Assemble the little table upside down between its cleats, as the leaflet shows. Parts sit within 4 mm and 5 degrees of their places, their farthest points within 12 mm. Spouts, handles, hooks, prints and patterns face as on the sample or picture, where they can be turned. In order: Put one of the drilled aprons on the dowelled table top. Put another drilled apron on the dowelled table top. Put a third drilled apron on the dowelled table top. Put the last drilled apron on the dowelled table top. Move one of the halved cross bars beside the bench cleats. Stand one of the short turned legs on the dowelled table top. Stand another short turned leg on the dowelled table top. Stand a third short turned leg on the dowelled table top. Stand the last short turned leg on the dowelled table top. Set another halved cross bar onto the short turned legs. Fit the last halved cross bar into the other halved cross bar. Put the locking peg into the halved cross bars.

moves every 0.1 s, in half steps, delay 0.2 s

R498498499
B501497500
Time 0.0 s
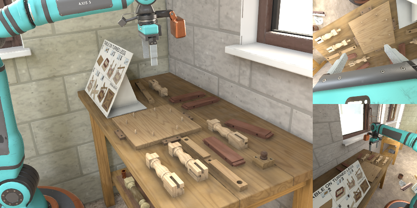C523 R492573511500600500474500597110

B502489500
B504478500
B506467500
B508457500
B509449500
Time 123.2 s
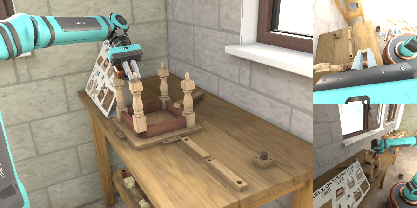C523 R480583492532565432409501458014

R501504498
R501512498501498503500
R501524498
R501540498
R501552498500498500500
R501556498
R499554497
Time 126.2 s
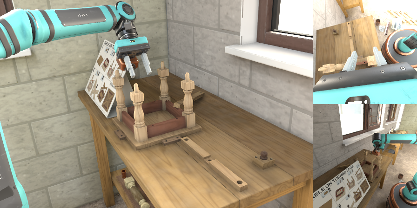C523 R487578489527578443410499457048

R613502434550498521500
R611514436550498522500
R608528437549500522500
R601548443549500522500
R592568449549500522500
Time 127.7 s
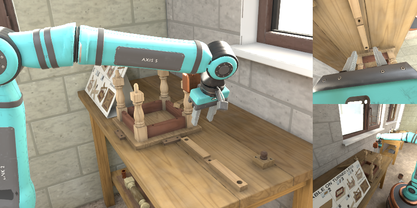C523 R532619466480590538411499455048

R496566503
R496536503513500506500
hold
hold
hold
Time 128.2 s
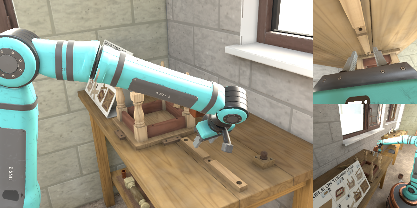C523 R532634466473579555410500456048

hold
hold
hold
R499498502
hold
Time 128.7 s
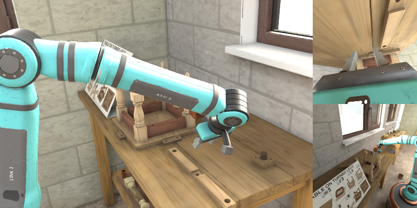C523 R532635466472579555410500456048

hold
R483492480
R469486455
R450482426
R438484409498502499500
R439498412
R447510423
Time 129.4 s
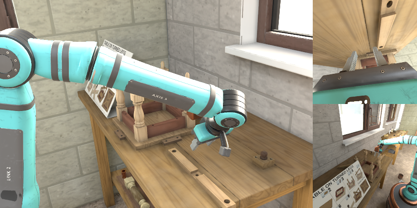C523 R528633460472579555410500456048

R465514449
R480510473
hold
hold
hold
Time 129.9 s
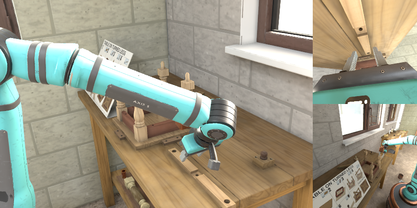C523 R520635448473579555410500456048

hold
R498514499
R496528498499502497500
R496544498
R496548498
R498542499
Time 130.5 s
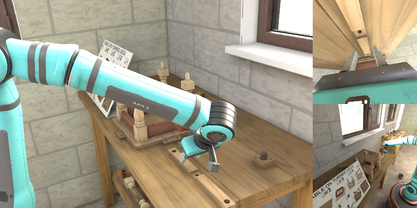C523 R520637448473579555410500457048

R498532499
R498518499
hold
hold
R499500502500500500468
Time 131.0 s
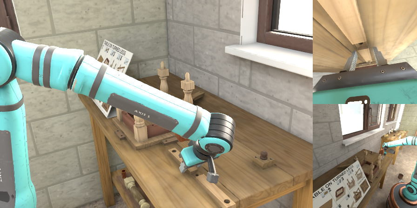C523 R519644447474580555410500457048

hold
hold
R498498499
hold
hold
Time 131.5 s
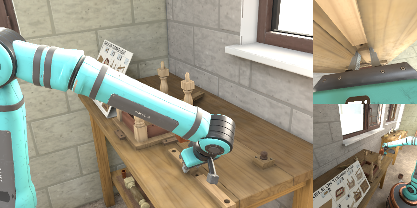C523 R519645447474580555410500457028

R499474502500506500500
R499446502500514500500
R501418503500528500500
R502402505500542500500
R504396506500550500500
R504392508501554498500
R503392511501554498500
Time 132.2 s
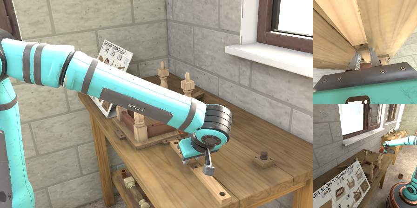C523 R520636448480580557405500468027

R501392514500556498500
R502394520500556498500
R499396526500556500500
R497398532500554500500
R494400537502554500500
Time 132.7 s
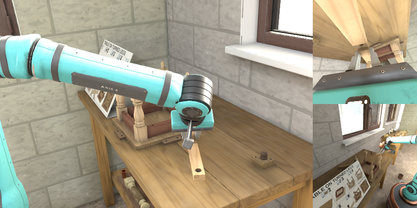C523 R521616450502580560400500504027

R492404542502556498500
R488408551501556498500
R486414558501556497500
R485420565501554497500
R482428570502554499500
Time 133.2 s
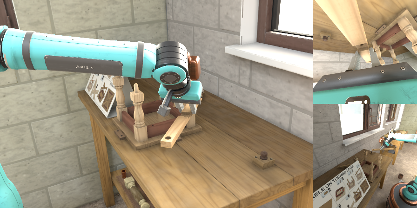C523 R520596458526580554410500543027

R479438576502556499500
R477448581502556499500
R476456586502556499500
R475464589501554499500
R473472591501554498500
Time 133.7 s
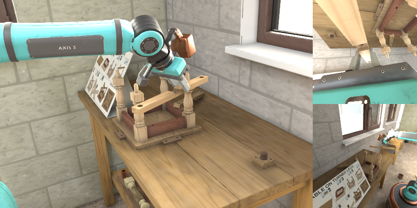C523 R517585470543580543429501570027

R473480592501554498500
R471486593501556498500
R471488594503556499500
R470490594503556499500
R470494593503556499500
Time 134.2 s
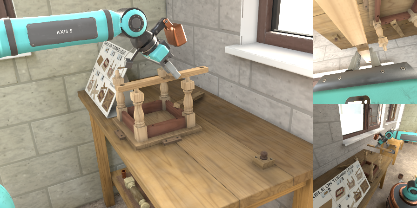C523 R513580488555580525458501591027

R469494593500556500500
R468496591500556500500
R470498591500556500500
R469502590500556500500
R467508588502554500500
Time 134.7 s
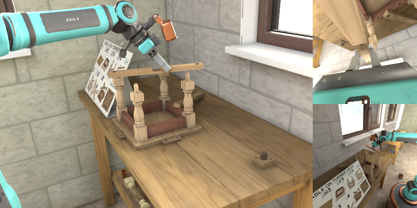C523 R507579506561579503494501600027

R471518579500548500500
R476524563500540500500
R482522539500526500500
hold
hold
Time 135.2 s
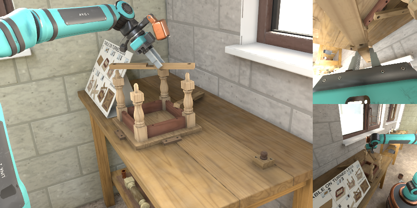C523 R502582522559579483528500596027

R497498499
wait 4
R499498496
hold
hold
R500502494500502500500
R500508494
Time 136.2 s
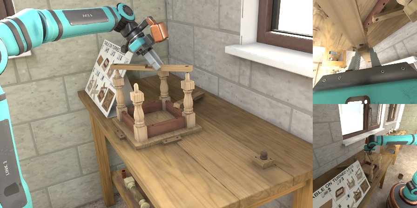C523 R501583525557579479534500594027

R500516494
R499522496
R499530498
R499536498
R499538498
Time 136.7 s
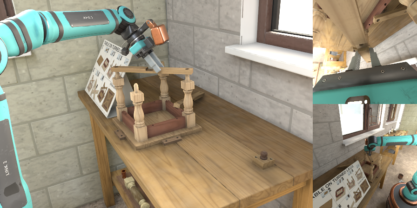C523 R501586524557579479534500594027

R501538497
R503538497
R503536497
R503532497
hold
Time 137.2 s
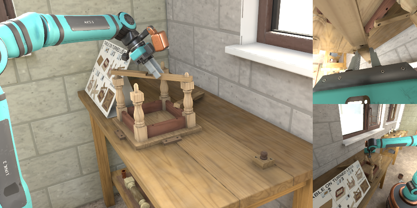C523 R501592524557580479534500594028

hold
hold
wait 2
R499524498
R499528498
hold
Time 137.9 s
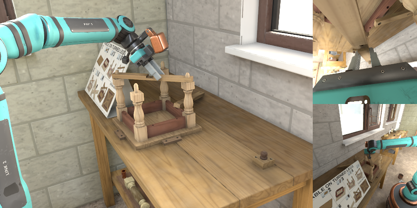C523 R501593524560577478534500594027

hold
hold
R499514498
R499504498503502508513
R499502498
hold
